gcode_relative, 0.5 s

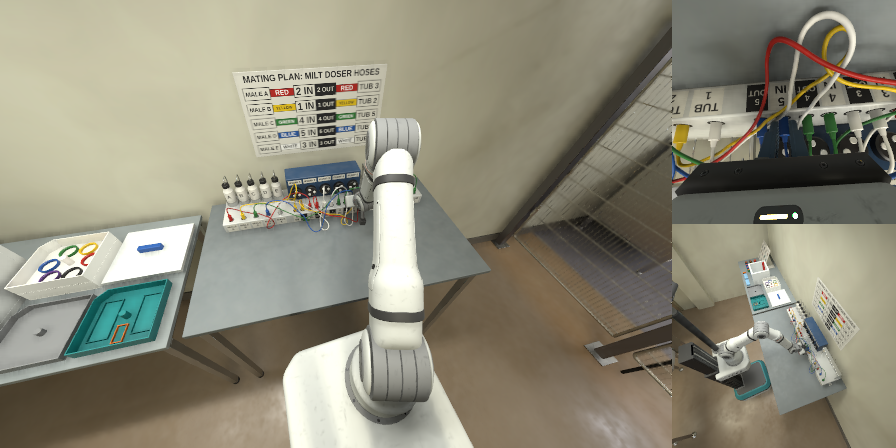R 725 -178 71, 77 -7 -64, 8 100 -1, 14. Base. Head -17 47. Camera 1 126 747, 65 -20 -73, -29 -96 0

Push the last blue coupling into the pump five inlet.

G91 G1 X0.2 Y0.1 Z-6.8 A0.0 B0.0 C0.0 S28.7
